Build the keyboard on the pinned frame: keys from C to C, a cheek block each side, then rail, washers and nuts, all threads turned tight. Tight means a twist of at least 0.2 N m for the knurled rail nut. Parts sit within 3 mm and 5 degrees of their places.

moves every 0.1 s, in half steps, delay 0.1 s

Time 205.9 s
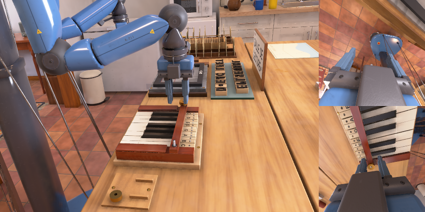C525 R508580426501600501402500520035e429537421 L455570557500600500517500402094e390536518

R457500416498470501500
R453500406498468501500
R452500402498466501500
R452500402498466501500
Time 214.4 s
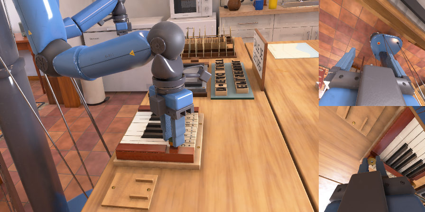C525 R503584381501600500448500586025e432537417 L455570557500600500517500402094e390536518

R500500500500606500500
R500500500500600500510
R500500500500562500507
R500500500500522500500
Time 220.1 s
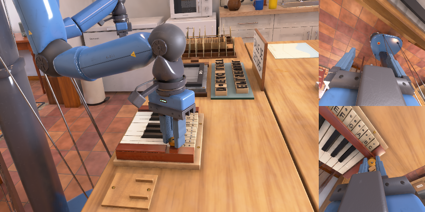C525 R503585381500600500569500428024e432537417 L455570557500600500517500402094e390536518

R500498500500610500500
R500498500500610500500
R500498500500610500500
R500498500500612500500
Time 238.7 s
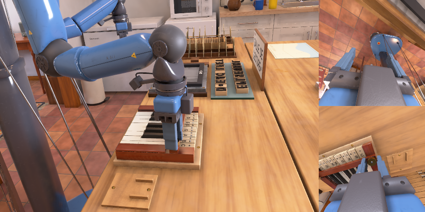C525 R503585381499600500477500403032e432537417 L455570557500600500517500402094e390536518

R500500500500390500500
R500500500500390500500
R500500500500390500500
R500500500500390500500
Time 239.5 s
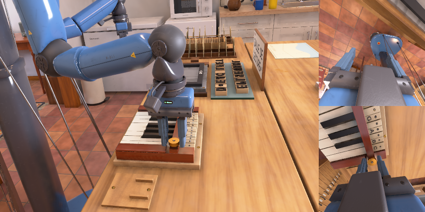C525 R503585381500600500599500487032e432537417 L455570557500600500517500402094e390536518

R500500500500390500500
R500500500500390500500
R500500500500398500500
R500500500500436500500
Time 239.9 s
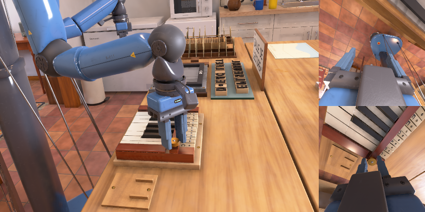C525 R503585381500600499577500564032e432537417 L455570557500600500517500402094e390536518

R500500500500476500500
hold
R500498500500500500481
R500500500
hold
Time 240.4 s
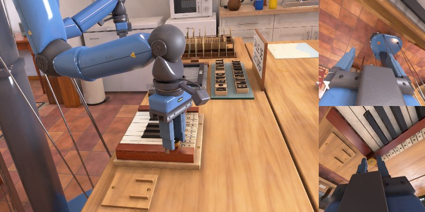C525 R503585381500600499563500578032e432537417 L455570557500600500517500402094e390536518

hold
hold
hold
hold
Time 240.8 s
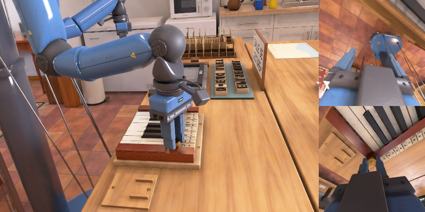C525 R503585381500600500563500578025e432537417 L455570557500600500517500402094e390536518

hold
R500500500500546500500
R500500500500592500500
R500500500500608500500
R500500500500608500500
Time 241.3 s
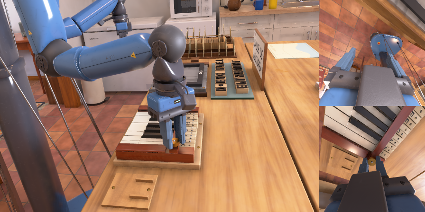C525 R503585381500600500590500543025e432537417 L455570557500600500517500402094e390536518

R500500500500608500500
R500500500500608500500
R500500500500608500500
R500500500500608500500
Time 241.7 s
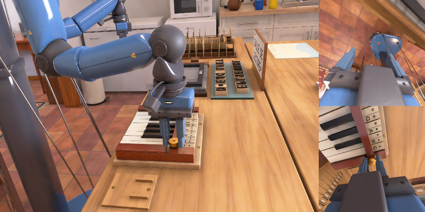C525 R503585381500600500593500464025e432537417 L455570557500600500517500402094e390536518

R500500500500608500500
R500500500500608500500
R500500500500608500500
R500500500500608500500
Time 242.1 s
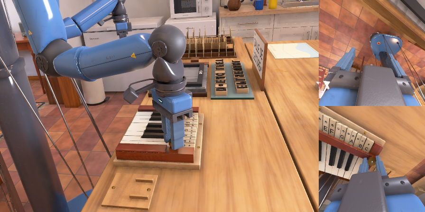C525 R503585381499600500537500407025e432537417 L455570557500600500517500402094e390536518

R500500500500610500500
R500500500500610500500
R500500500500608500500
R500500500500608500500
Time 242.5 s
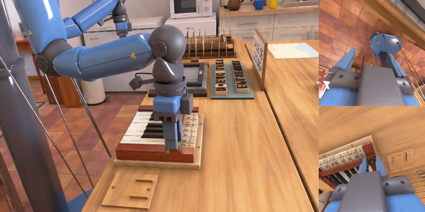C525 R503585382500600501457500410024e432537417 L455570557500600500517500402094e390536518

R500498500500608500500
R500498500501610502500
R500498500500610500500
R500500500500604500500
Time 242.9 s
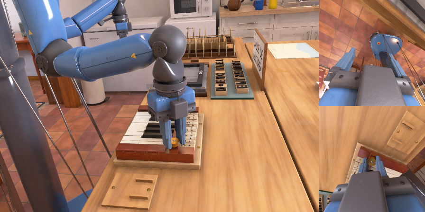C525 R503585382499600501405500468025e432537417 L455570557500600500517500402094e390536518

R500500500500566500500
R500500500500524500500
hold
hold
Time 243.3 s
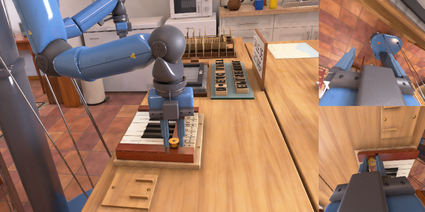C525 R503585382500600501400500507024e432537417 L455570557500600500517500402094e390536518

R500500500500532500500
R500500500500564500500
R500500500500574500500
R500500500500580500500
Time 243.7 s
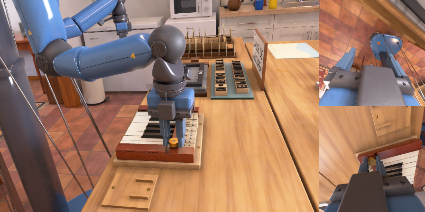C525 R503585382500600501407500536025e432537417 L455570557500600500517500402094e390536518

R500500500500580500500
R500498500500574500500
R499498498500546500500
hold
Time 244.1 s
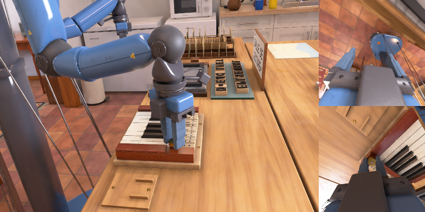C525 R503585382500600501439500580024e432537417 L455570557500600500517500402094e390536518

R500500500
hold
R500500500500500500510
R500500500500500500509
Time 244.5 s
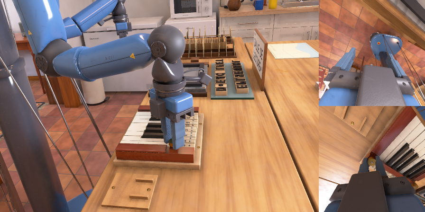C525 R503585381500600501441500581024e432537417 L455570557500600500517500402094e390536518

hold
hold
hold
hold
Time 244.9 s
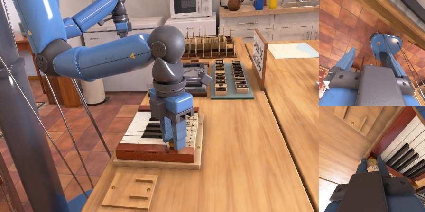C525 R503585381500600501442500581032e432537417 L455570557500600500517500402094e390536518

R500498500
R500490500
R500478500
R496462499
R486448503500500500518
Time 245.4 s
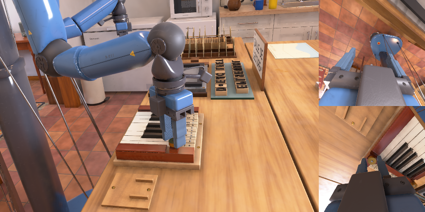C525 R503583381501600501441500581032e432537417 L455570557500600500517500402094e390536518

R466442506499500496500
R446444509495500493500
R438460510495500493500
R441476508496500495500
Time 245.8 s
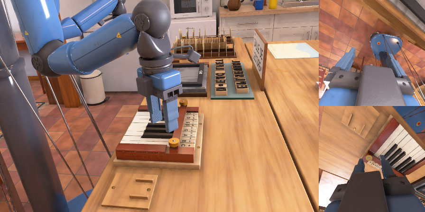C525 R496571383503600499441503581050e427537419 L455570557500600500517500402094e390536518

R458486507
R474492505
R490498502500500500500
hold
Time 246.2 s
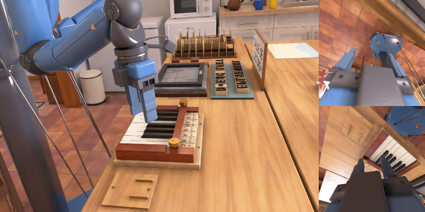C525 R486567384506600497442506581050e419537424 L455570557500600500517500402094e390536518

hold
hold
hold
hold
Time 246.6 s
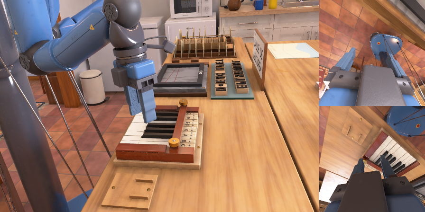C525 R486567384506600497442506581050e418537424 L455570557500600500517500402094e390536518

hold
R500500500
hold
hold
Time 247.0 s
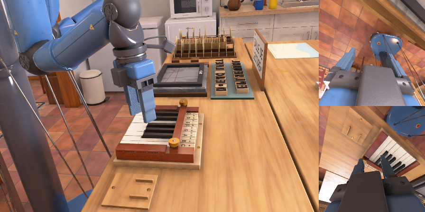C525 R486567384506600497442506581050e418537424 L455570557500600500517500402094e390536518

hold
hold
hold
hold
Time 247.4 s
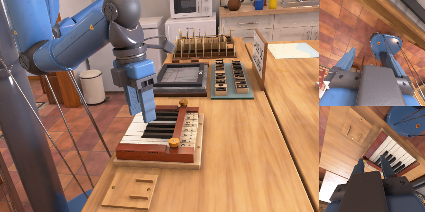C525 R486567384506600497442506581050e418537424 L455570557500600500517500402094e390536518

done
